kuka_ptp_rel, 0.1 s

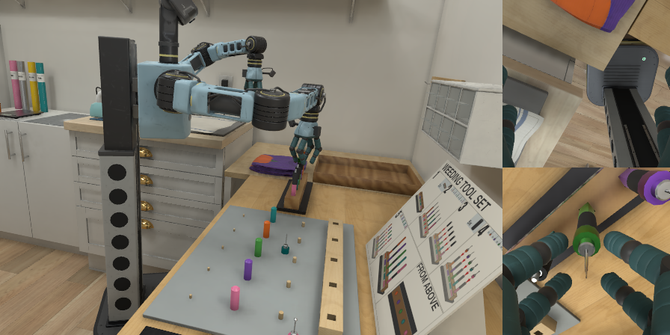R joints 85 36 -82 91 86 -95 29, 507 -145 147, -1 0 -100, 90 43 -1, 25, tips 18 -21 131, 19 21 131, -19 20 131, -19 -20 131. L joints 131 59 -107 115 -63 98 -35, 393 225 299, 0 0 -100, 0 -100 0, 112, tips 19 66 131, 19 -66 131, -19 -66 131, -19 66 131. Torso joints 622. Base. Camera 66 -1250 466, 22 93 -29, 98 -21 6

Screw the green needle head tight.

R: PTP_REL {A1 -0.11, A2 0.03, A3 0.15, A4 0.09, A5 -0.10, A6 -0.08, A7 -0.48}
R: GRIP(14.0)
